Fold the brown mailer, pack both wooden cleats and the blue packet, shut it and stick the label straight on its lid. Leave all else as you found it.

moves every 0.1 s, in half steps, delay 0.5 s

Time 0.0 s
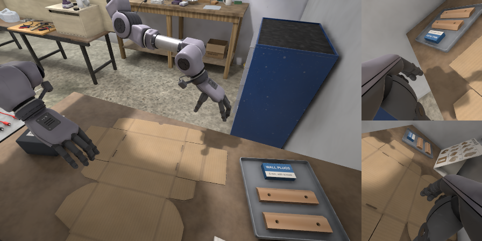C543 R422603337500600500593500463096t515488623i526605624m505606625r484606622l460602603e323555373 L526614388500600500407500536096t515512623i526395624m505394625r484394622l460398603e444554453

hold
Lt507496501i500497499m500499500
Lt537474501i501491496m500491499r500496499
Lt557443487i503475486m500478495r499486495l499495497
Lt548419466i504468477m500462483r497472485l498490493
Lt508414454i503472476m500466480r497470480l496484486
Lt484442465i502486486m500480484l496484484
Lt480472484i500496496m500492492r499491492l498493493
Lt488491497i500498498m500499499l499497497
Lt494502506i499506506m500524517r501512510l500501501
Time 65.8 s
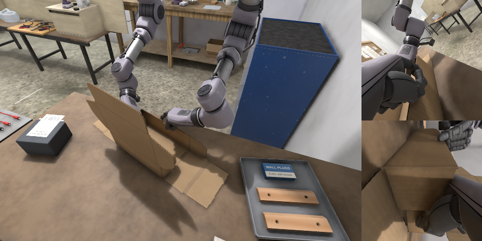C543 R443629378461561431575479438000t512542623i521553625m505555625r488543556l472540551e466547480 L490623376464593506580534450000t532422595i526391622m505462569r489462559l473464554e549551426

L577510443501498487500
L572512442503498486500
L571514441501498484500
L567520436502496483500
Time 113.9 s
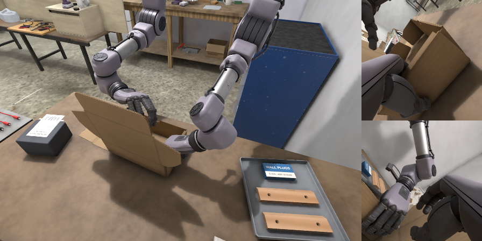C543 R471598357533565431571435473031t514524624i523570625m505570625r489540566l473538559e468553461 L491631345477596482585510448006t514463625i521441625m505443626r488443622l469437609e551545400

L496500499 B498501500
hold
R500500500
hold
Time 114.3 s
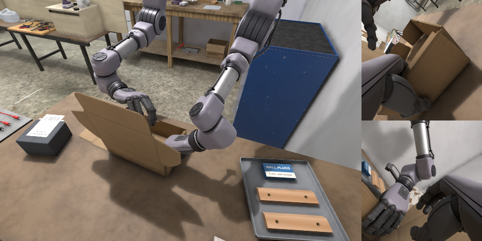C543 R470598357533565431571435473031t514524624i523570625m505570625r489540566l473538559e468552461 L491631345477596482585510448006t515463625i521441625m505443626r488443622l469437609e551543399

hold
hold
R536512509508496489500t501501500i500499500m500498500
R572524517514492477500t501504500i500496500m500495500
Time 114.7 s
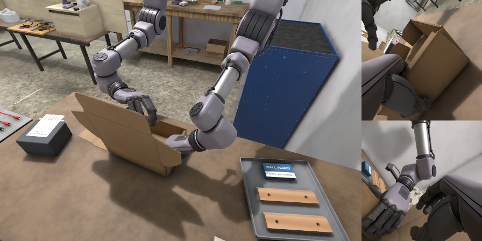C543 R471598357533565431571435473031t514524624i523570625m505570625r489540566l473538559e469552461 L491631346477596482585510448006t514463625i521441625m505443626r488444622l469437609e551542398

R592532522518492473500
R591532524519492471500t500503501i500496500m500495500
R588530524519492471500t500502501i500496500m500495500
R582528521518494473500t500503500i500496500m500495500
R551522513511496483500t500505500i500496500m500496500
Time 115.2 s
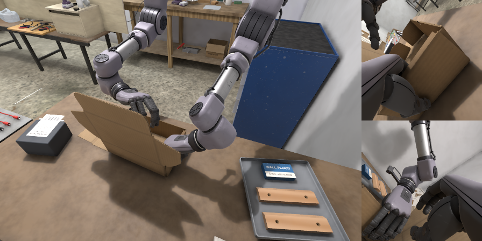C543 R475600358538565434568432472030t515525624i522569625m505569625r489540566l473538559e470552461 L491631346477596482585510448006t515463625i521441625m505443626r488444622l469437609e552542398

R518516504t500505500i500496500m500495500
R499512499t500504500i500496500m500496500
R499512499t500505500i500496500m500495500
R499510501t500505500i500496500m500495500
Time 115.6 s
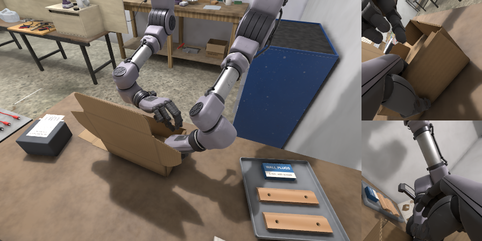C543 R495606364555564446555424466020t515528625i522564625m505562625r489540566l473538559e478552459 L491631346477596482585510448006t515463625i521441625m505443626r488444622l469437609e551542398

R499510501t500505500i500496500m500495500
R500510500t500505500i500496500m500496500
R501510499t499505500i500495500
R501508499t500504499i500498500m500497499
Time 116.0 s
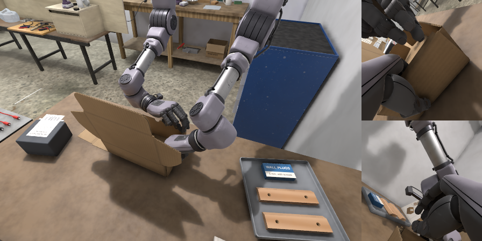C543 R500610365558562448551422464009t515534624i522559625m505557625r489540566l473538559e480552457 L491631346477596482585510448006t515463625i521441625m505443626r488444622l469437609e551542398

R500508500t502517493i499491496m500491495r500500498l500500499
R500506500t504531483i499483492m500484490r500500497l500500497
Rt505535480i498480491m500483489r500500497
Rt504525486i499485493m500489493r500500497l500500498
